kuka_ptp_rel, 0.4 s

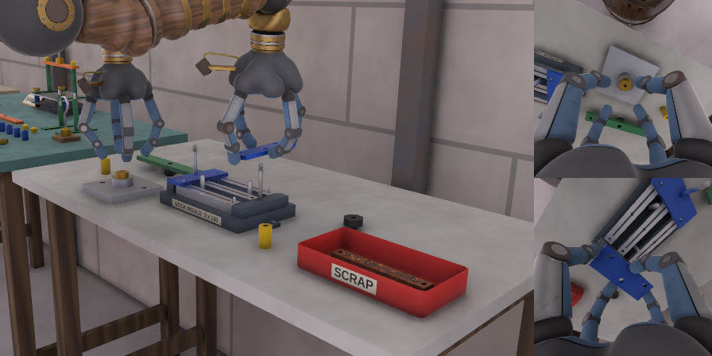R joints 18 5 -21 97 8 -98 3, 584 -200 141, 6 11 -99, 100 1 6, 118, tips 0 -65 179, 29 1 171, 0 73 179, -30 1 171. L joints 20 -5 -32 101 -1 -96 -10, 489 123 94, 0 -3 -100, -93 37 -1, 67, tips 0 41 179, 42 0 179, 0 -45 179, -43 0 179. Torso joints 645. Camera -178 -999 392, 67 69 -27, 72 -69 2

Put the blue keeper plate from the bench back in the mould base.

R: PTP_REL {A1 -0.46, A2 -0.74, A3 -0.35, A4 -0.41, A5 -0.83, A6 0.98, A7 0.56}
R: GRIP(103.4)
L: PTP_REL {A1 -0.51, A2 0.01, A3 0.04, A4 -1.80, A5 -0.98, A6 1.52, A7 -2.04}
L: GRIP(51.4)
L: SET_thumb({thumb_x 0.0, thumb_y -7.0, thumb_z -2.2})
L: SET_index({index_x -9.8, index_y 0.0, index_z -3.5})
L: SET_middle({middle_x 0.0, middle_y 7.4, middle_z -3.3})
L: SET_ring({ring_x 9.1, ring_y 0.0, ring_z -3.5})
